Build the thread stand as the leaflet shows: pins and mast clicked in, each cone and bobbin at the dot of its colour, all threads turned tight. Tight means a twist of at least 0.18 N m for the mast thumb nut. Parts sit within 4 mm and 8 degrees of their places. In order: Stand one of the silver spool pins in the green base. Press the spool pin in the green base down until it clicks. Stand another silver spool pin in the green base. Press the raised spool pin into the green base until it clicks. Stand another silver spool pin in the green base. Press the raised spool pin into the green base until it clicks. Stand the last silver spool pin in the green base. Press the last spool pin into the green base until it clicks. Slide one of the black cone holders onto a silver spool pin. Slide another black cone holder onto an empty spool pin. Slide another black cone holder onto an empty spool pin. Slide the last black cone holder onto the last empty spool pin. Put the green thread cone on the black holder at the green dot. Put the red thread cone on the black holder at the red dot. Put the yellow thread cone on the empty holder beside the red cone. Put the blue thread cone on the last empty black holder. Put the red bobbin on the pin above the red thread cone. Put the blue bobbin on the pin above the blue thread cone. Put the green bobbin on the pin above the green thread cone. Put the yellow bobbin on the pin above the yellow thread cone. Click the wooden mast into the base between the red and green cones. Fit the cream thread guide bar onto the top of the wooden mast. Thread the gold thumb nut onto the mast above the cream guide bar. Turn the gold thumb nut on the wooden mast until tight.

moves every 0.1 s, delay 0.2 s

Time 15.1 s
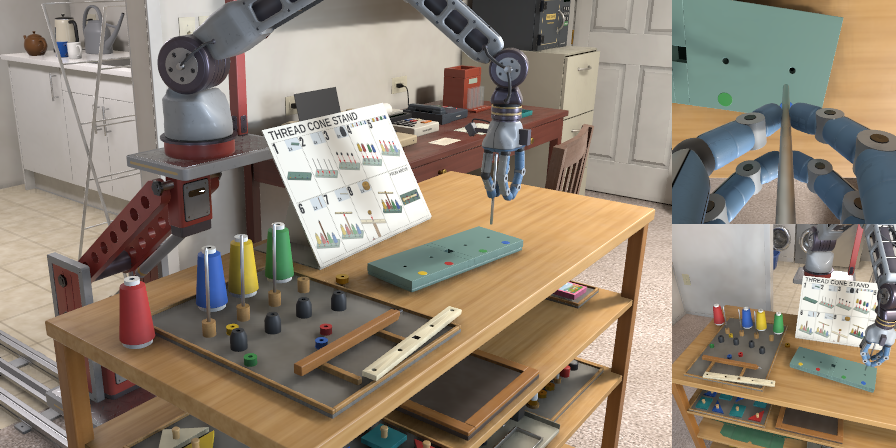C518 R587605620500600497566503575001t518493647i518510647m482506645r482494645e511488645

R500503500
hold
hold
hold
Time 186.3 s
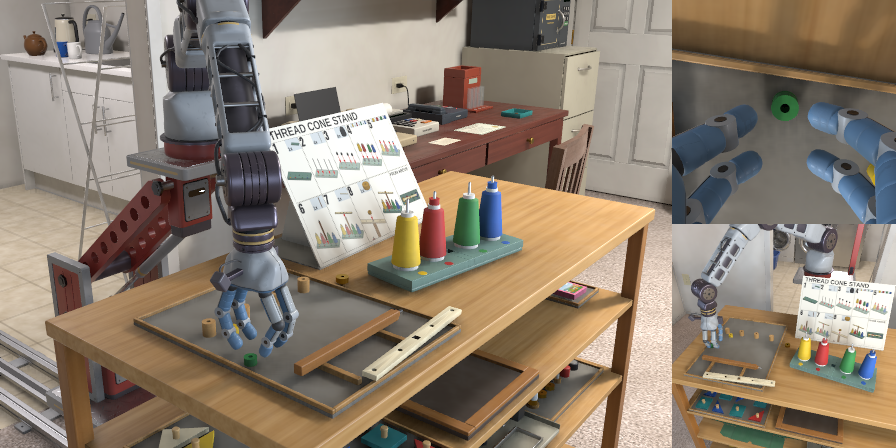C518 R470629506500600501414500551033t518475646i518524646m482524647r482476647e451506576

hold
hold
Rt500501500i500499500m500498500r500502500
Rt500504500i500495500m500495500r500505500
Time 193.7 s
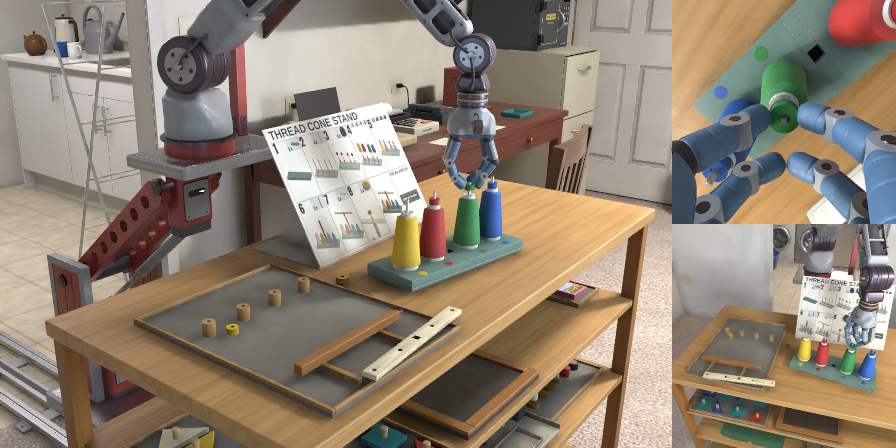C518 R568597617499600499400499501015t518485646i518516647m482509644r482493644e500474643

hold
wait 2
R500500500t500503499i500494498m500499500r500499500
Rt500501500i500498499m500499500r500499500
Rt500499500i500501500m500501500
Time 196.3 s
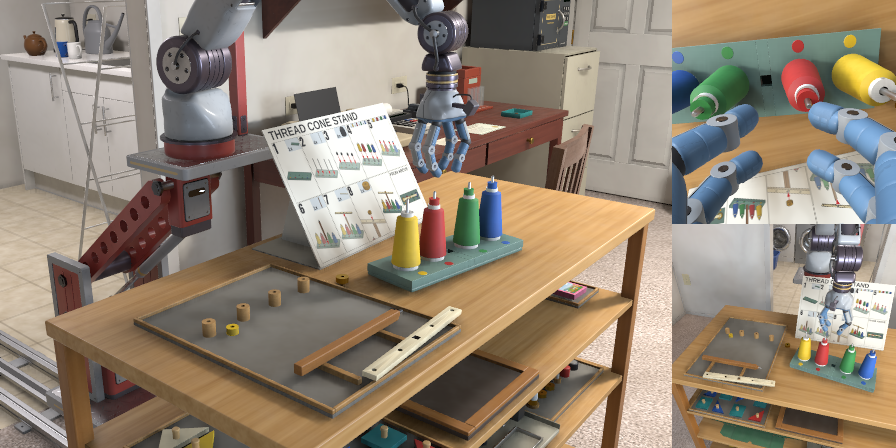C518 R549585600501600500424501435032t518476646i518524647m482524646r482476647e485463637

R456505460500451500500
R456505460500451500500
R456507460499451500500
R457508460499452501500
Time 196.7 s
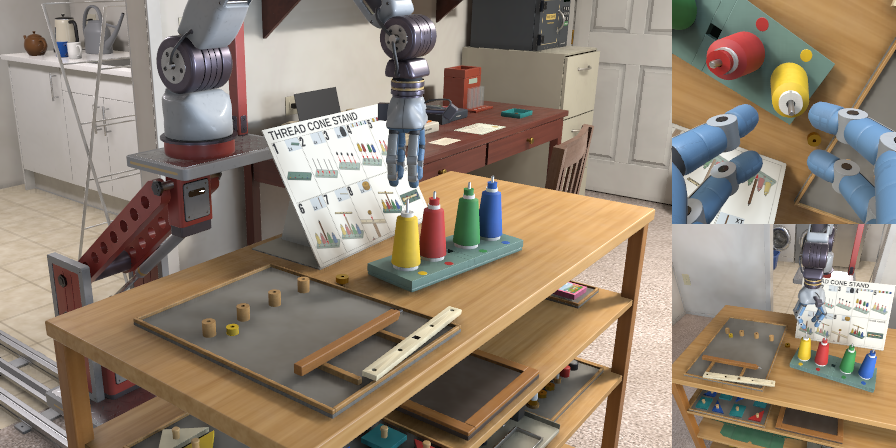C518 R531586584501600501482502402032t518476646i518524647m482524646r482476647e476460629

R457509461500452501500
R457510460500452501500
R456511460499452500500
R457513461499452500500
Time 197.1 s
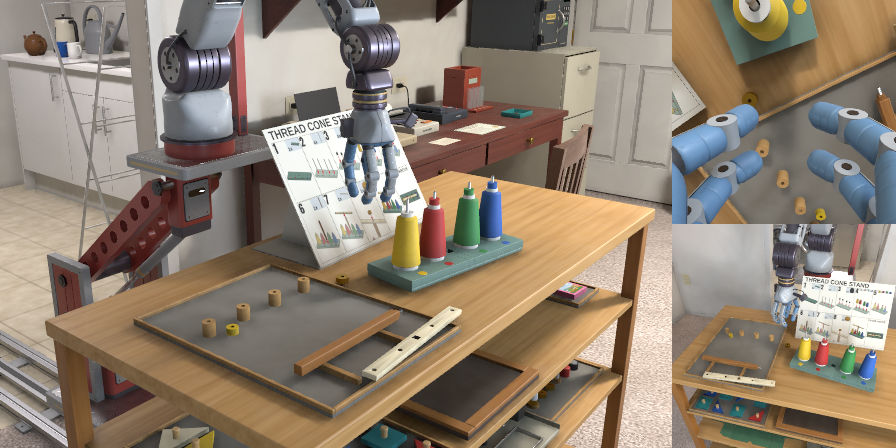C518 R515589570500600502539501408032t518476646i518524647m482524646r482476647e468461620

R457514461499452500500
R458515461499452501500
R458517462499453501500
R458519463500454500500
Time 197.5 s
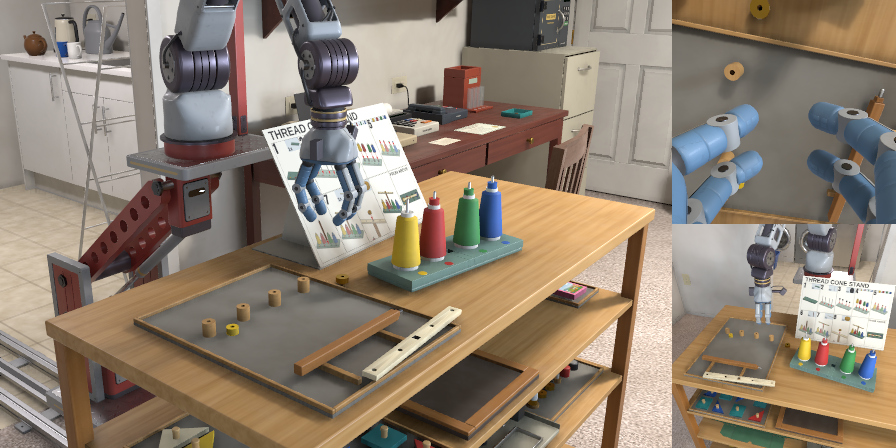C518 R495594553500600502591500459032t518476646i518524647m482524646r482476647e461465610

R458522463500455500500
R460525464499456500500
R463529466499457500500
R465533468499461500500
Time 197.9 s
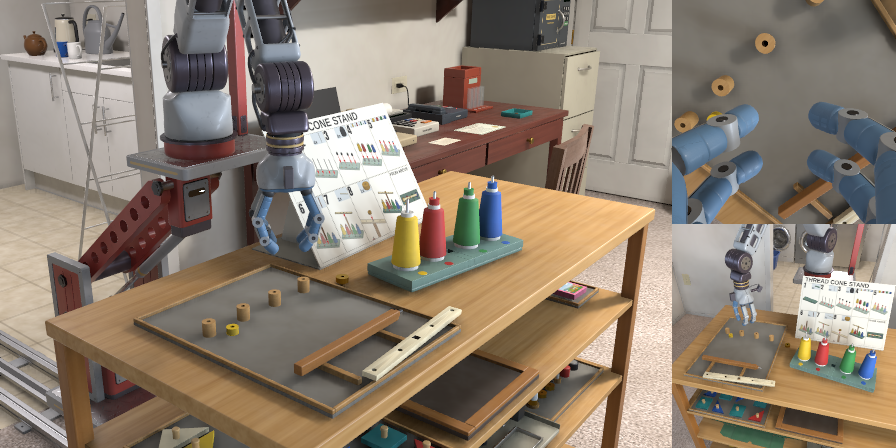C518 R478602538500600502598500522032t518476646i518524647m482524646r482476647e453471599

R472536474499469500500
R481535483499479500500
R490528491499489501500
R496519497499495501500
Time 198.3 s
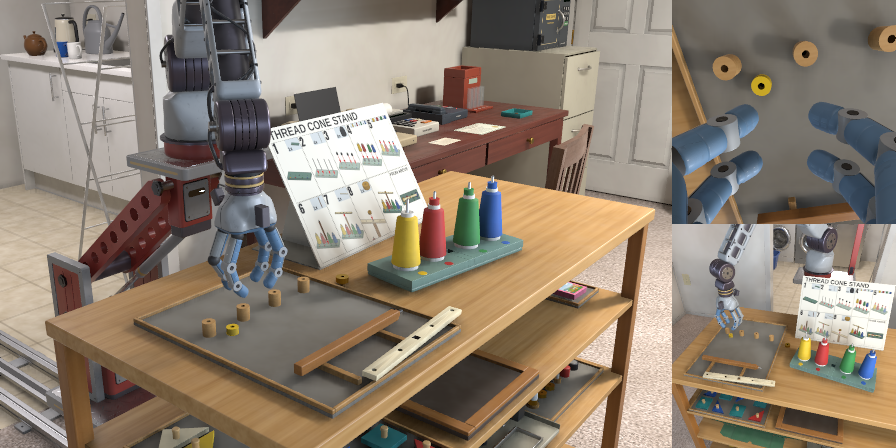C518 R464615526500600501573499568032t518476646i518524647m482524646r482476647e447482588

R499509499
hold
hold
hold
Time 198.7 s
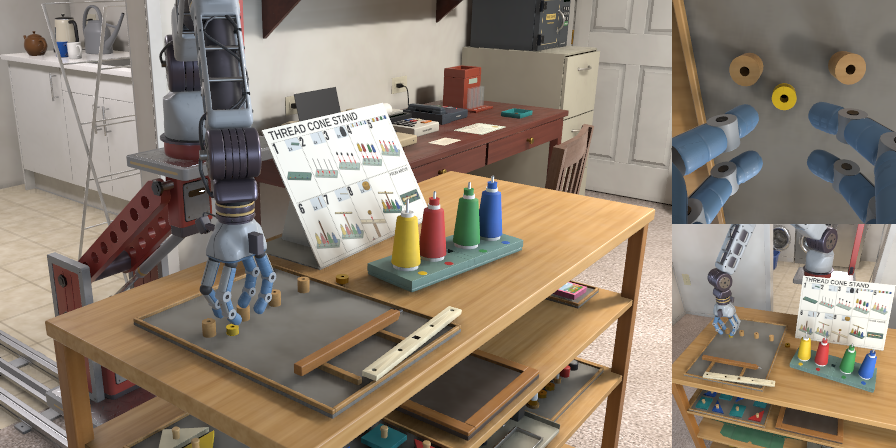C518 R461623524500600501565500576032t518476646i518524647m482524646r482476647e446488583

R500504500
R500509500
R500516500
R500519500
R500519501
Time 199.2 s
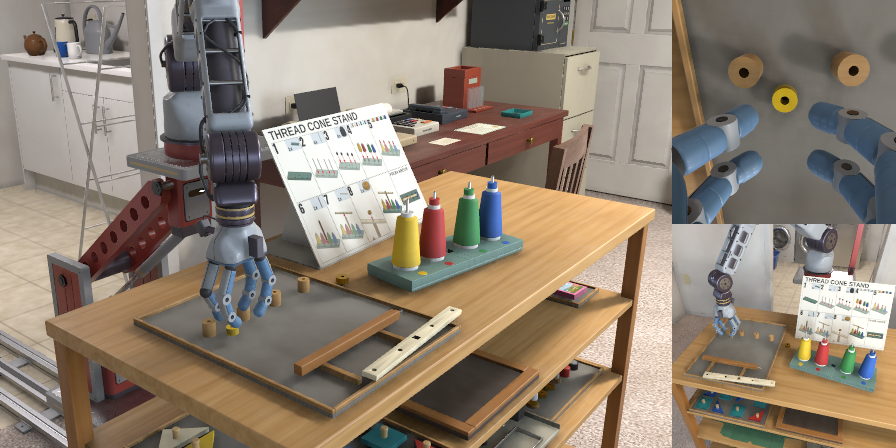C518 R461625524499600500565500576032t518476646i518524647m482524646r482476647e447489583

R500513501
R500507500
hold
R500500500
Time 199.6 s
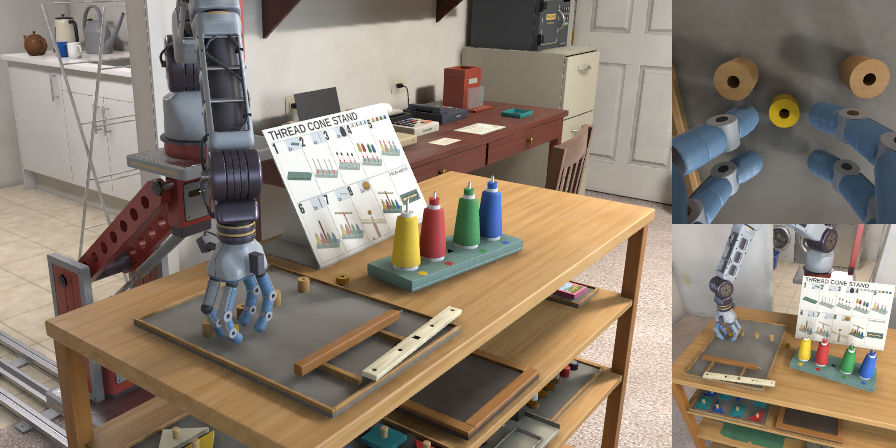C518 R461632524499600500565500576032t518476646i518524647m482524646r482476647e447494580

Rt500501500i500498500m500499500r500502500
Rt500505500i500494500m500496500r500506500
Rt500508500i500491500m500492500
Rt500504500i500495500m500490500r500506500
Rt500504500i500494500m500496500r500506500
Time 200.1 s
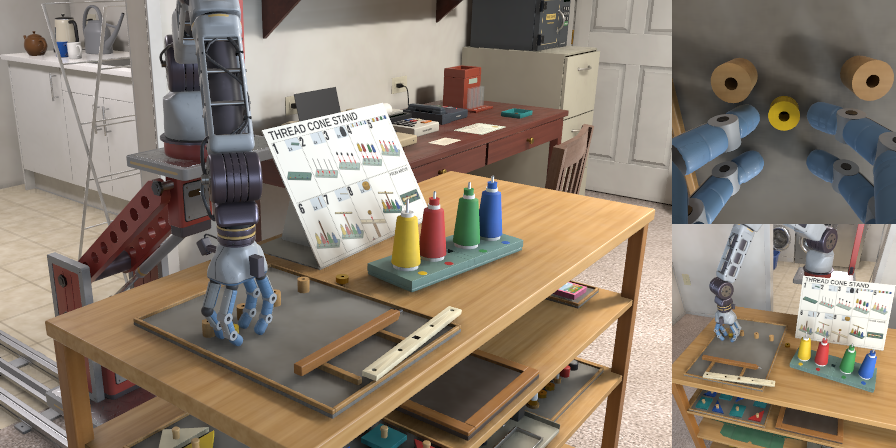C518 R461632524499600500565500576029t518478646i518523647m482523646r482478647e447494580

Rt500504500m500496500
Rt500504499i500493498m500496499r500506498
Rt500508497i500487495m500490496r500510495
Rt500511495i500482492m500486494r500514493
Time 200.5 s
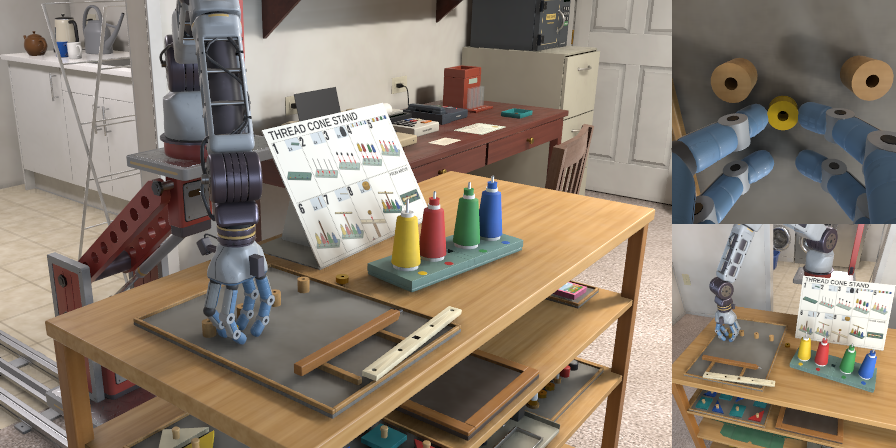C518 R461632524499600500565500576018t518483647i518517647m482515646r482485647e447494580

Rt500509496i500486494m500492496r500508496
Rt500505498i500492497m500501500r500498501
Rt500503499i500494498m500503502r500496502
Rm500503501
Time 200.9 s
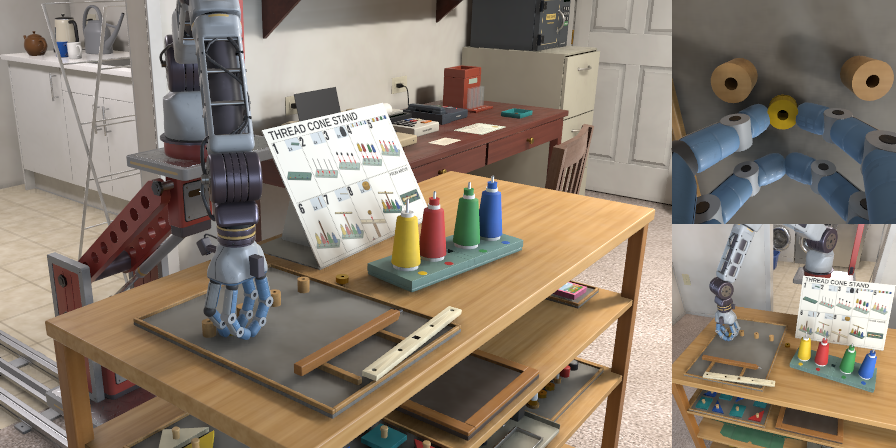C518 R461632524499600500565500576014t518484646i518515646m482507643r482494642e447494580

hold
R500496500t500505498
R500490500
R503478502
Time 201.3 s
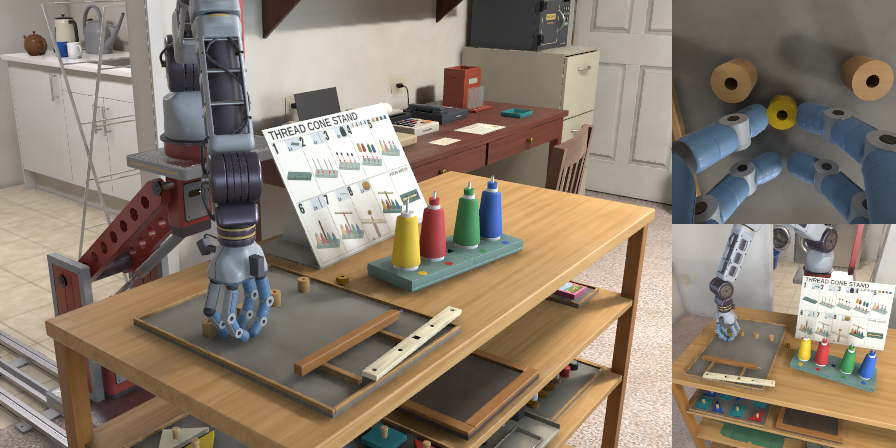C518 R461632524499600500565500576016t518483646i518515646m482510644r482491644e447494580

R507466505
R515457511
R524456517
R532459523
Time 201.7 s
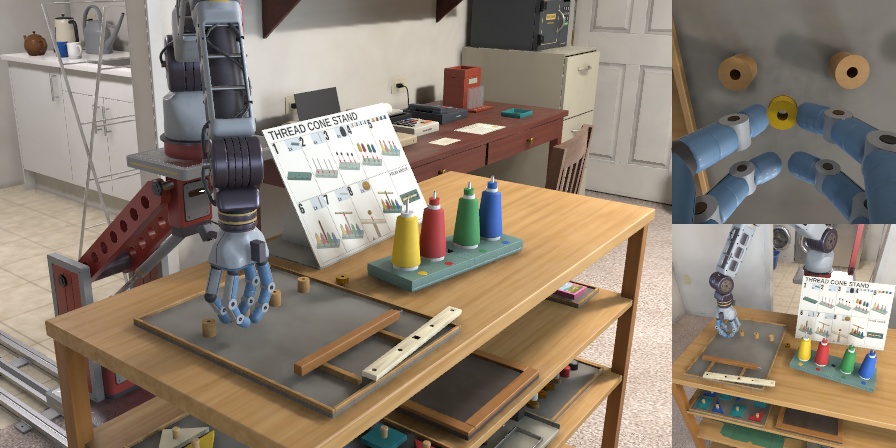C518 R462624525499600500565500576016t518483646i518515646m482510644r482490644e447489583

R536463526
R539467528
R541471530
R542474531
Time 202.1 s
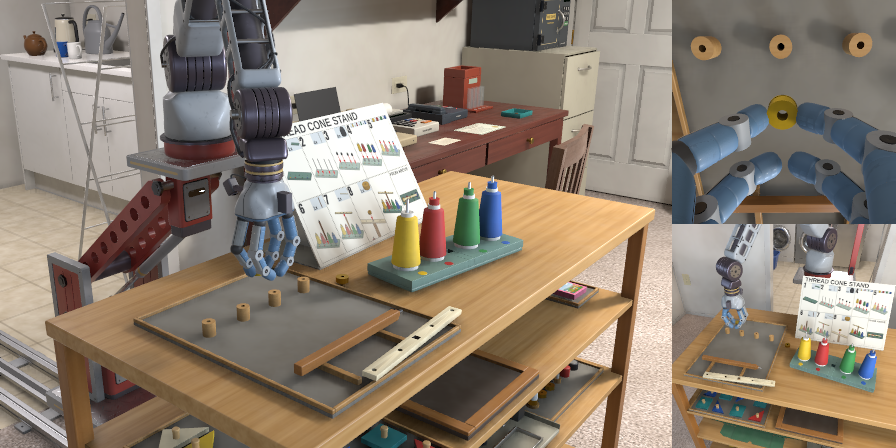C518 R474607533499600500565501576016t518483646i518515646m482510644r482490644e452476594

R543477531
R544480532
R545482533
R546483533
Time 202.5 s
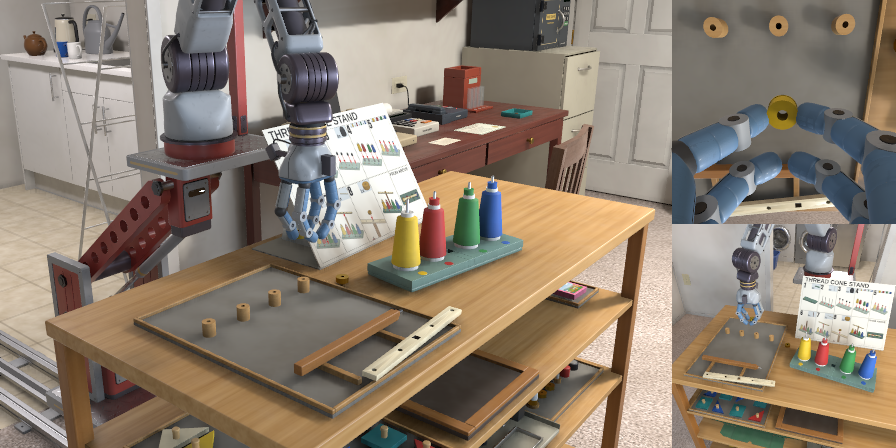C518 R491597544499600500565501576016t518484646i518515646m482510644r482490644e460468605

R546485533
R546486533
R546488533
R546492533
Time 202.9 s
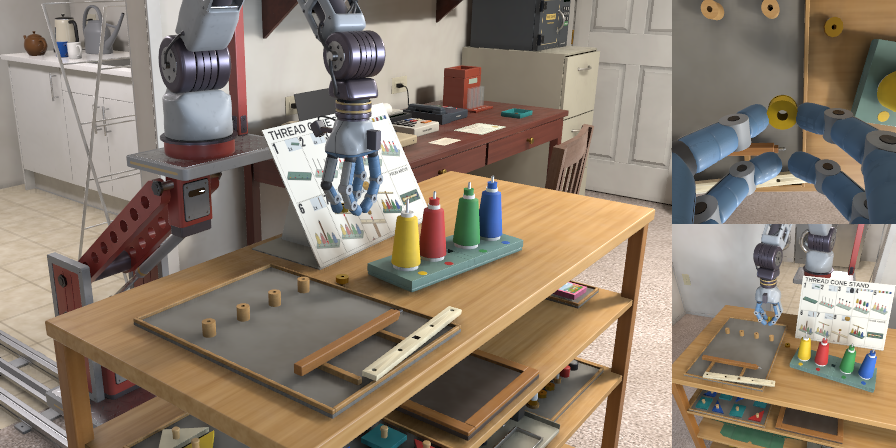C518 R510590557499600500565501576016t518484646i518515646m482510644r482490644e467464614

R546495534
R543499532
R538504527
R527508519t500505498m500499499r500501499
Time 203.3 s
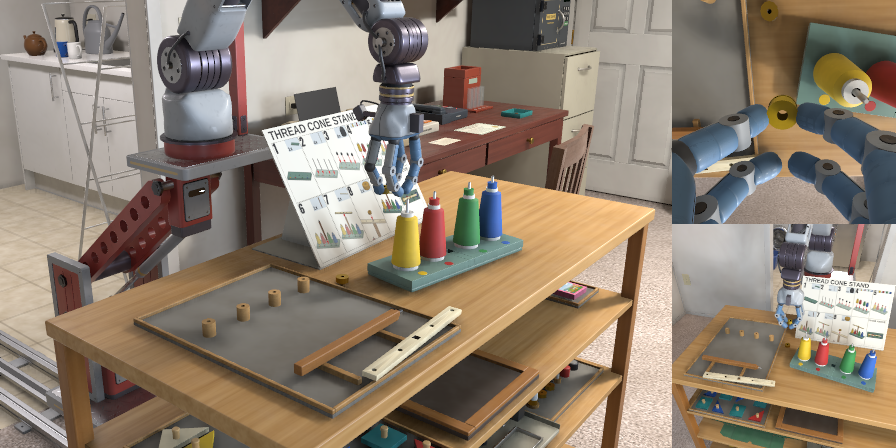C518 R528586570499600500565501576016t518484646i518515646m482510644r482490644e476464622

R515510511m500499500
R505509504
Rm500500501r500499501
R500501500
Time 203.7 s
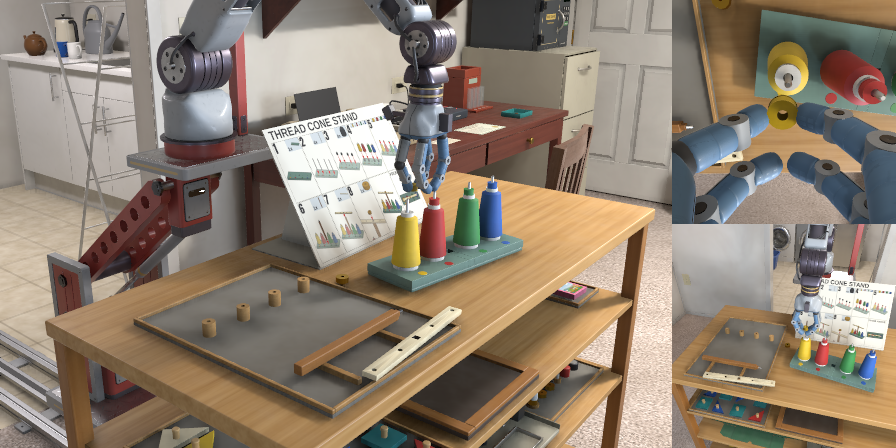C518 R540588578499600500565501576016t518484646i518515646m482509644r482491644e483467625

hold
hold
R497502502
R495504505
R495505505501501500500
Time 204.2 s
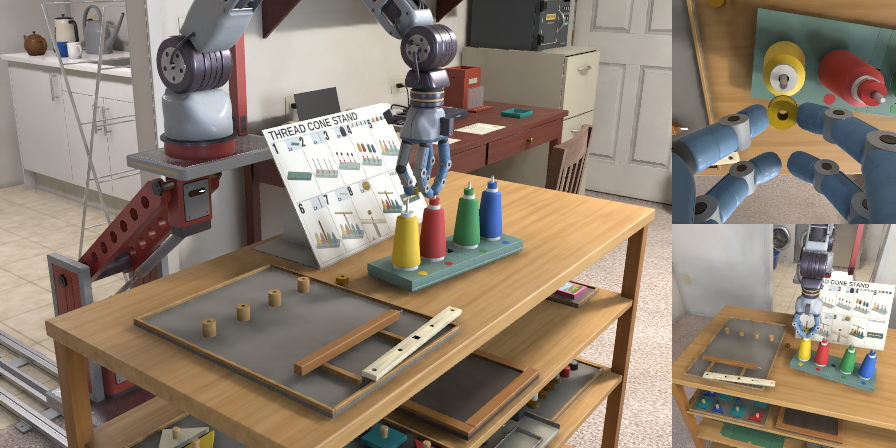C518 R540590579499600500565501576016t518484646i518515646m482510645r482490645e483468625

R496505504
R497504502
R499503501
R500504500
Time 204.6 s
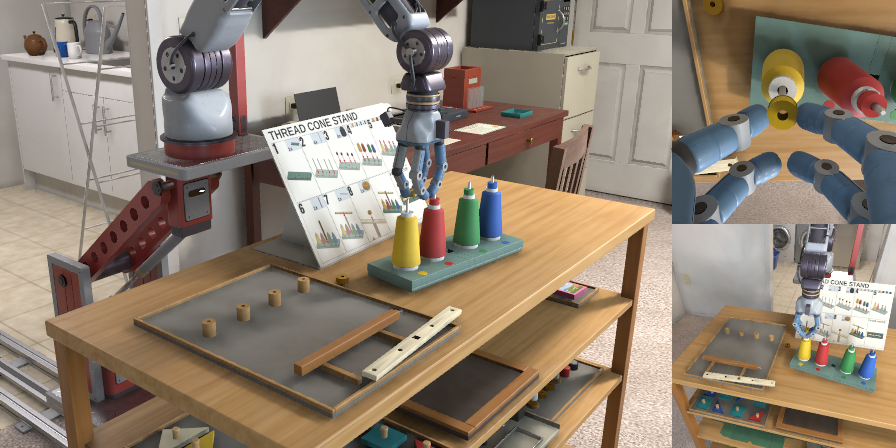C518 R539592580499600501566500575016t518484646i518515646m482510645r482490645e483467625

R500505500
R500505500
R500505500
R500504500
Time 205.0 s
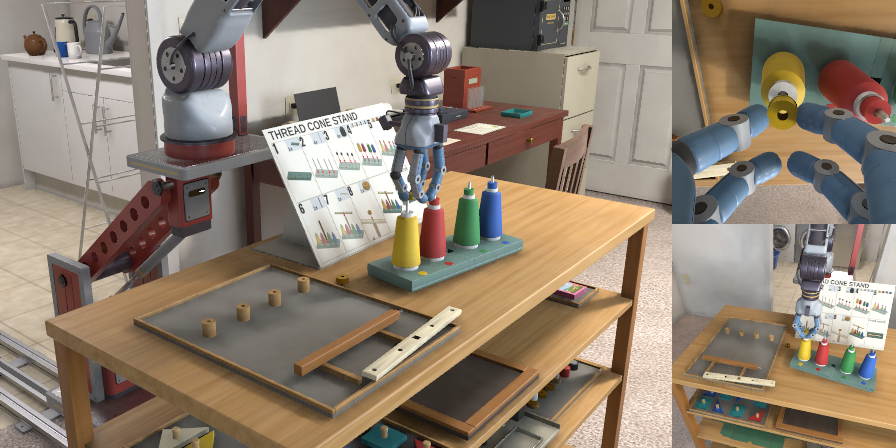C518 R538593581499600501566500575016t518484646i518515646m482510645r482490645e483468625

hold
hold
hold
R500503500
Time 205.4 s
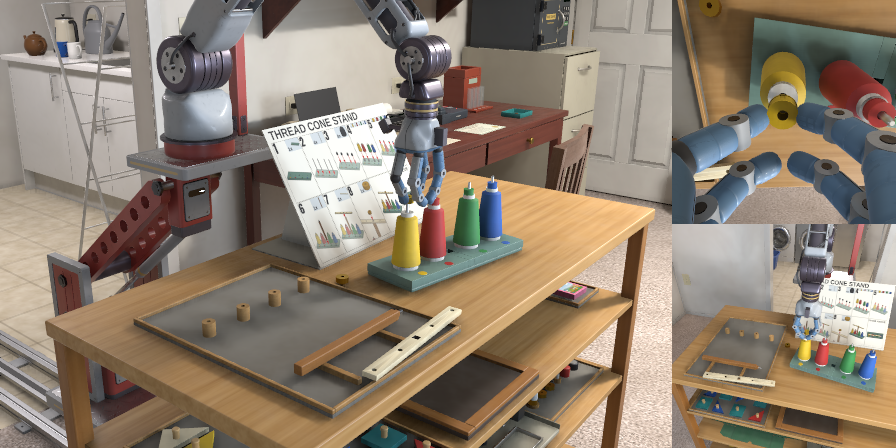C518 R538594581499600501566500575016t518484646i518515646m482510645r482490645e484468624

R500507500
R500510501
R499511501
R499508501
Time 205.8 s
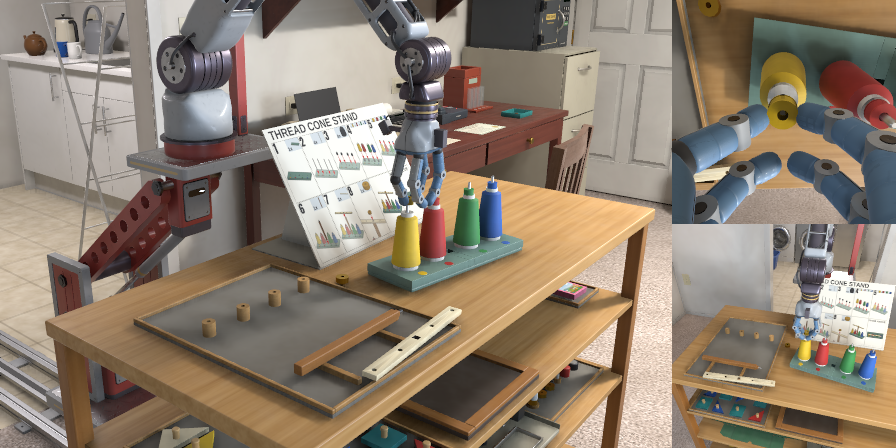C518 R538596581499600501566500575016t518484646i518515646m482510645r482490645e484469624

R500506500
hold
hold
hold
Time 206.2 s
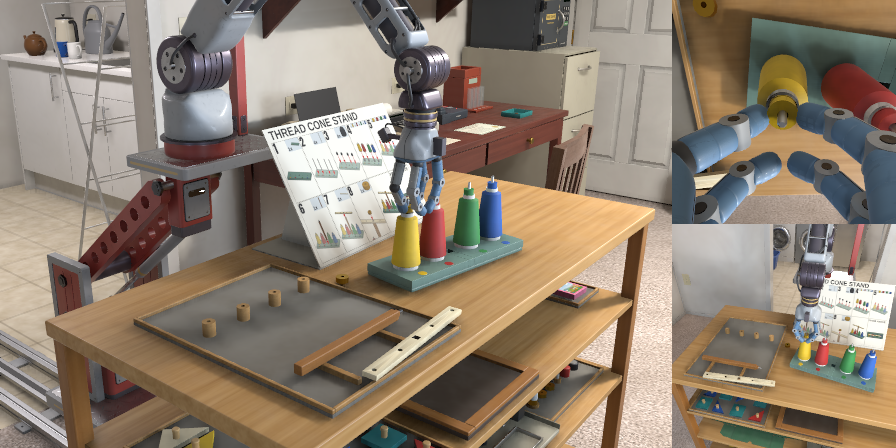C518 R538599581499600501566500575016t518484646i518515646m482510645r482490645e485471623

hold
Rt500502499i500497499
Rt500500501i500499500
Rt500499500i500501500m500501500r500499500
hold
Rt500499499i500501500m500502500r500498500
Rt500499500i500501500m500502500r500498500
Rt500495500i500505500m500506500r500494500
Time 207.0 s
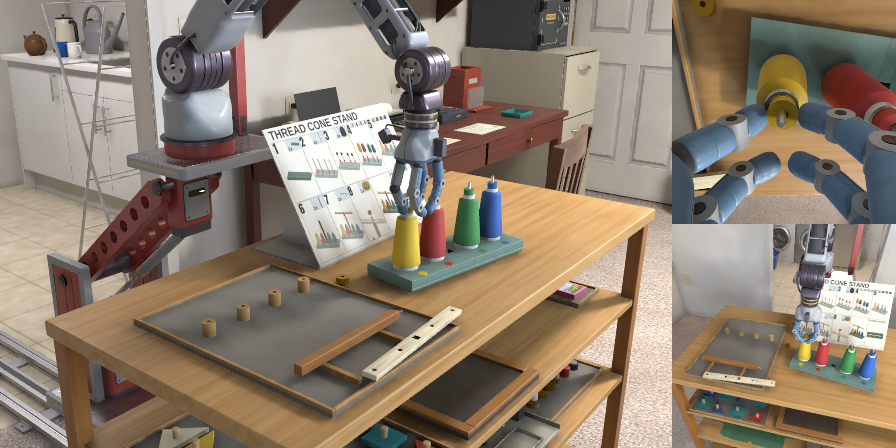C518 R538599581499600501566500575019t518482646i518517647m482510645r482489645e485471623

Rm500509501r500491501
Ri500504500m500509502r500492502
Rr500494502
R500496500m500504501
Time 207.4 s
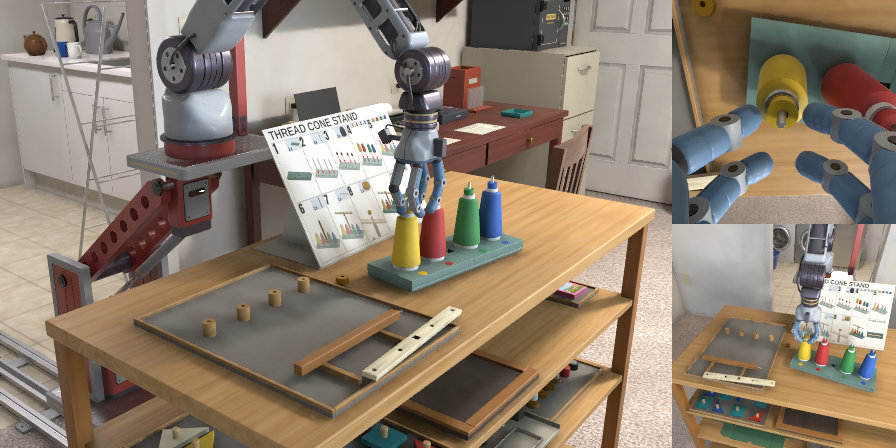C518 R538599581499600501566500575027t518478646i518521647m482517645r482483645e485471623

R500491500r500498500
R500484500i500501500r500498500
R500480499m500501500
R498482493499505499500
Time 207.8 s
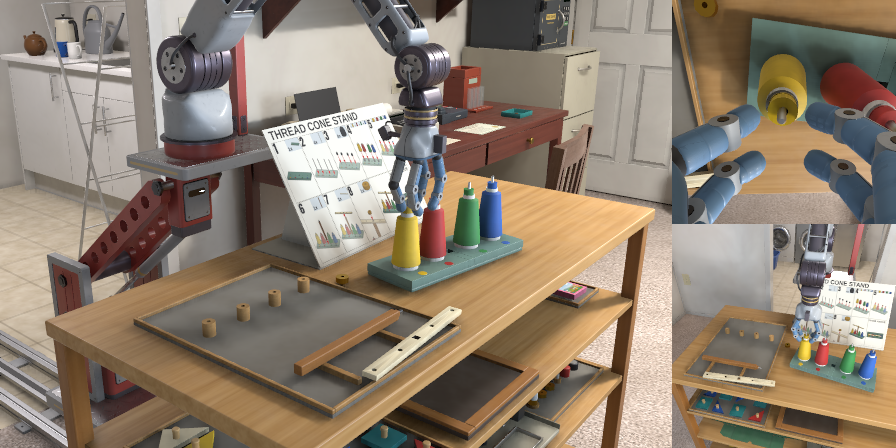C518 R538597581499600501566500575029t518477646i518522647m482522646r482478647e485470623

R494488484499513499500
R490496472498523498500
R488503462497532498500
R486508456495538497500
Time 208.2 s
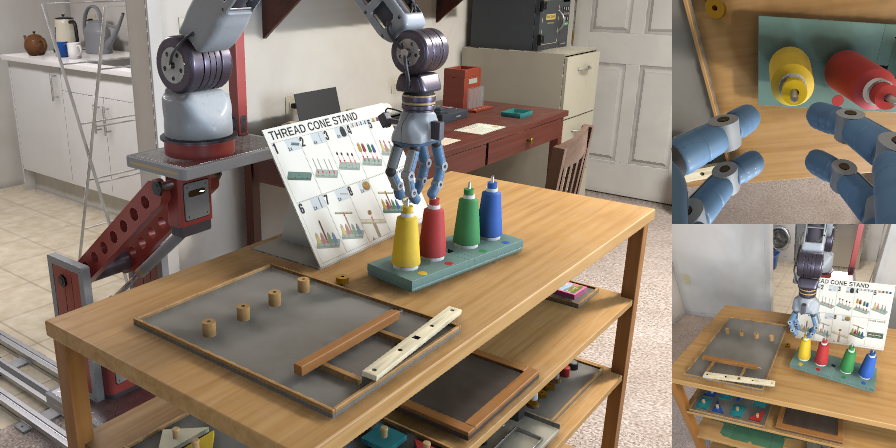C518 R537591577500600500574500567030t518477646i518523647m482523646r482477647e482467624

R485512454494540498500
R484515454494540499500
R485519453494539500500
R485521454494539500500
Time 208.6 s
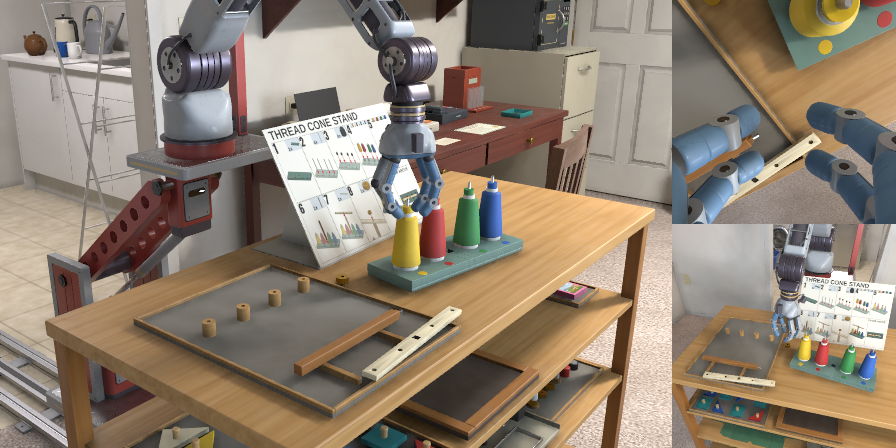C518 R531594562501600494596500528030t518477646i518523647m482523646r482477647e479470617

R485525454494539500500
R486529456494538501500
R487534459495535502500
R490537467496529502500
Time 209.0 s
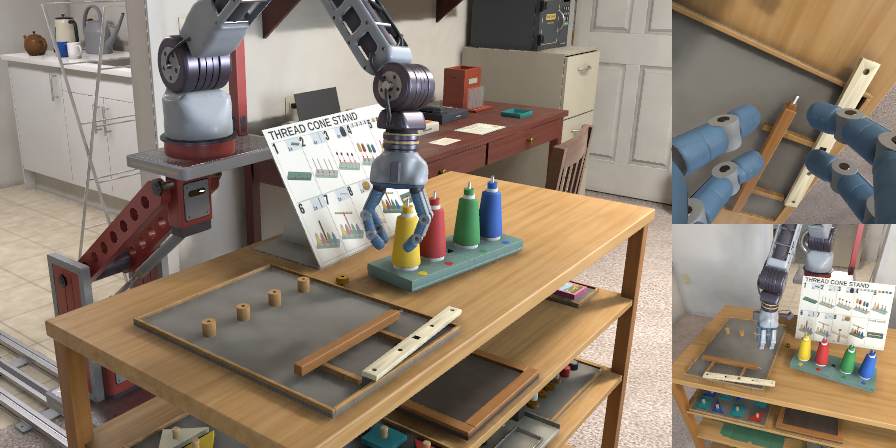C518 R524604541494599487595501467030t518477646i518523647m482523646r482477647e480480607

R492537476497520502500
R496530486498512501500
R498521494
R499512498
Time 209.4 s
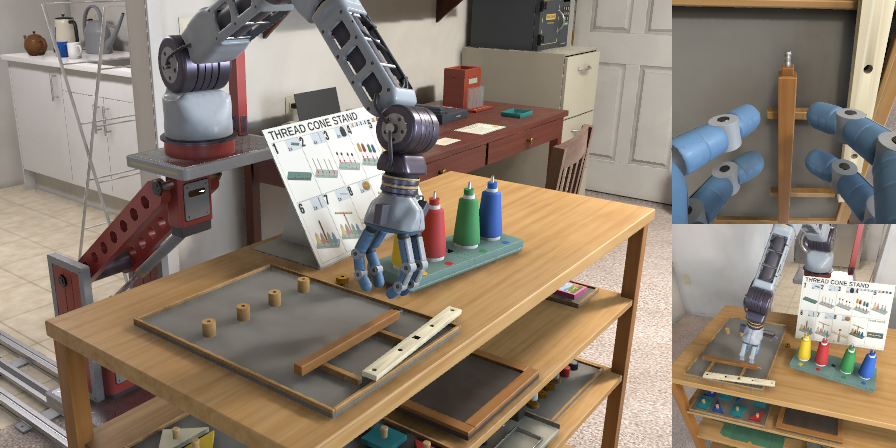C518 R520618529486598486577502436030t518477646i518523647m482523646r482477647e483495597

hold
hold
hold
hold
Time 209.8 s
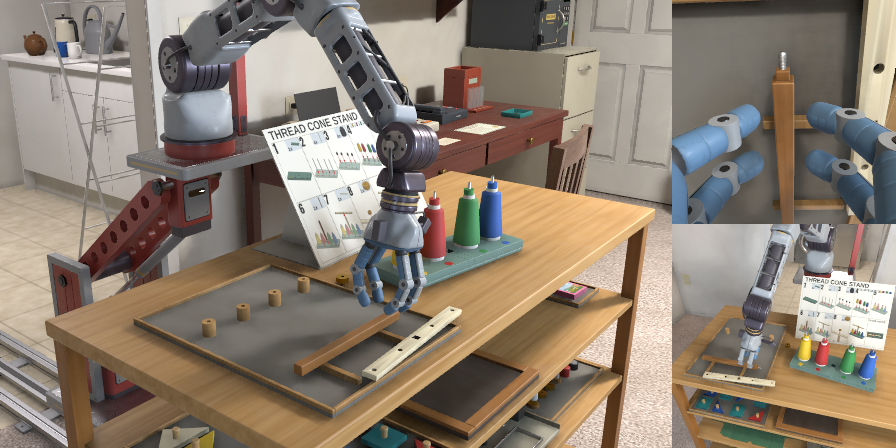C518 R519622528486598486575501434030t518477646i518523647m482523646r482477647e484500595

R500504500
R500508499
R500514499
R500517499
R500517499
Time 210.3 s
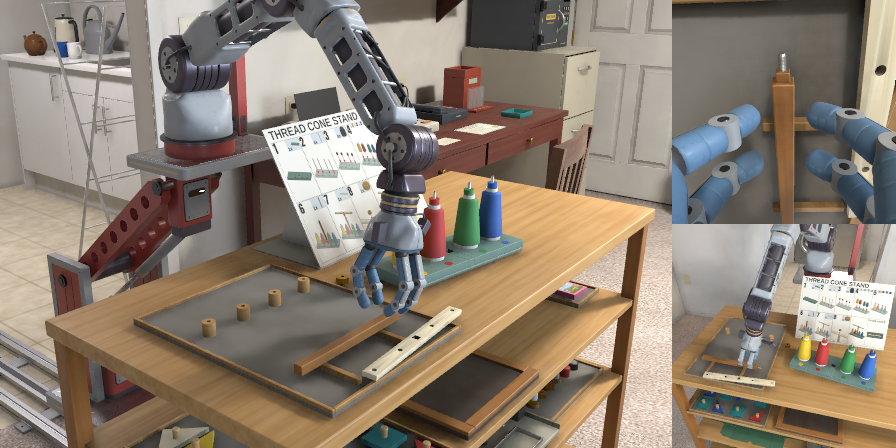C518 R519624528486598486575501434030t518477646i518523647m482523646r482477647e484501594

R500512499
R500506500
hold
hold
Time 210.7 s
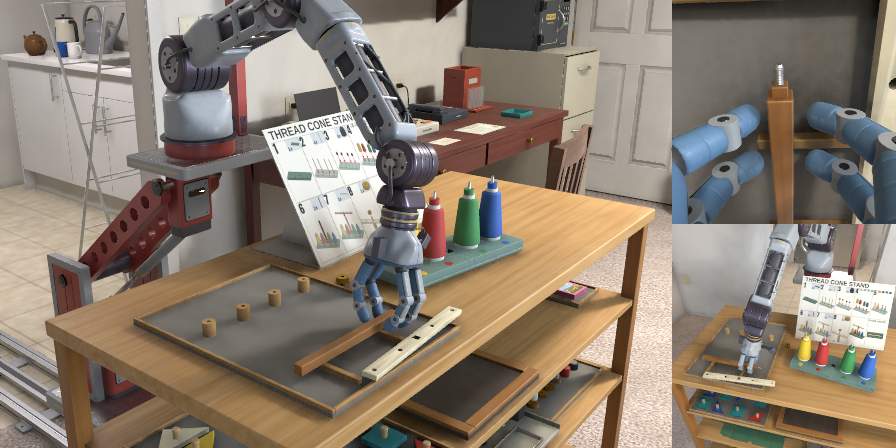C518 R519630527486598486575501434030t518477646i518523647m482523646r482477647e485506593

Rt500501501i500498500m500499500r500502500
Rt500504501i500494500m500495500r500505500
hold
Rt500506500i500494500m500495500r500505500
Rt500506500i500494500m500495500r500505500
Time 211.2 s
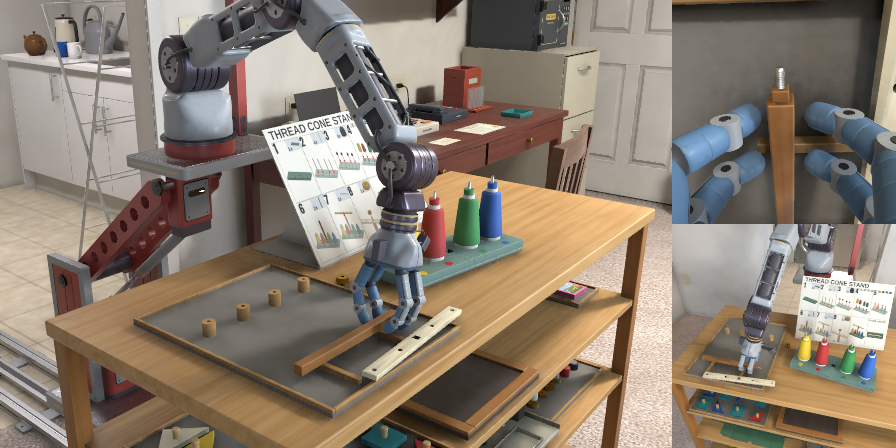C518 R519630527486598486575501434026t518478647i518521647m482521646r482479647e485506593

Rt500506500i500494500m500495500r500505500
Rt500506500i500494500m500495500r500505500
Rt500501499i500499499m500495500r500501500
Rt500507497i500490496m500492497r500509497
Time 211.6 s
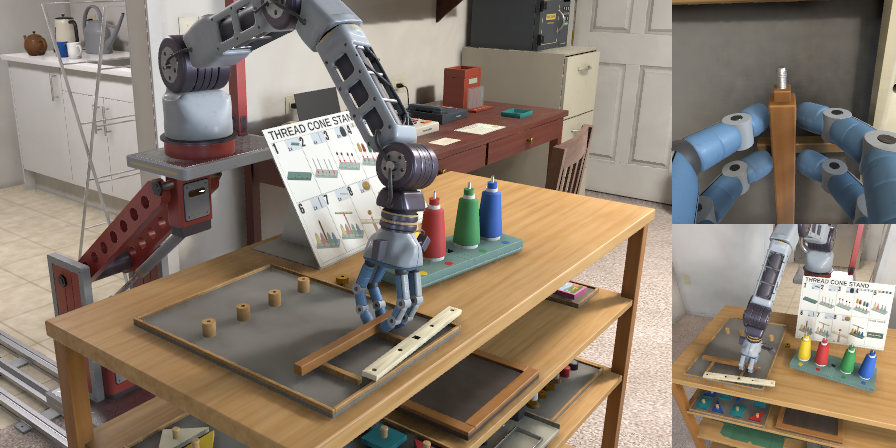C518 R519630527486598486575501434014t518485647i518515647m482515647r482484647e485506593

Rt500518491i500475487m500478488r500523488
Rt500527486i500463478m500466479r500536479
Rt500529484i500461475m500464477r500538476
Rt500528484
hold
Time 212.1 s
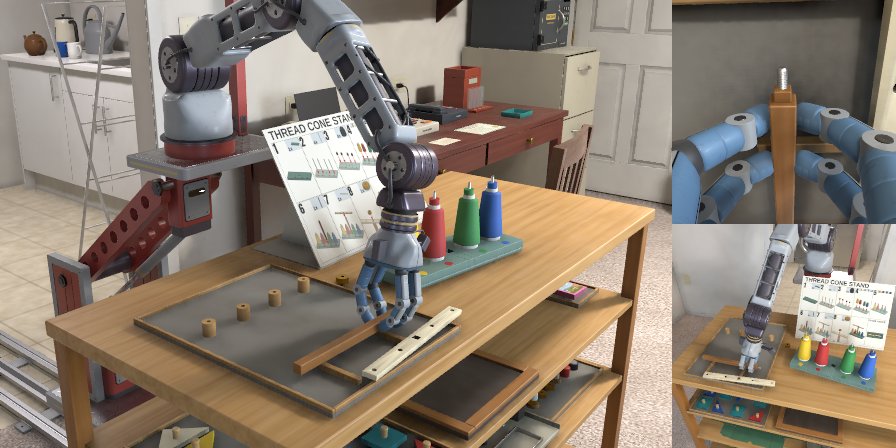C518 R519630527486598486575501434009t518487646i518513646m482512646r482487646e485506593

hold
R500493500r500536477
R500484500
R501468501
R502457503501500499500
R505447507504500497500
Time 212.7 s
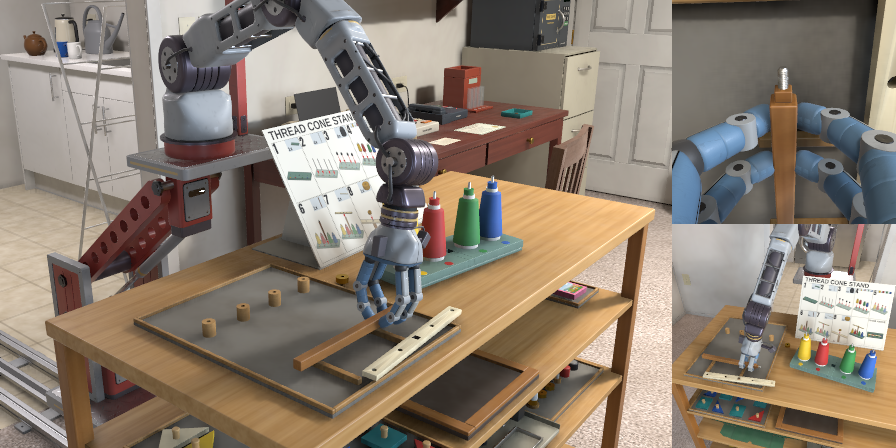C518 R519628527486598486575501434009t518488646i518513646m482513646r482487646e484504593

R507445512507501495500
R511445517510501492500
R514448522512502490500
R516453526514502489500
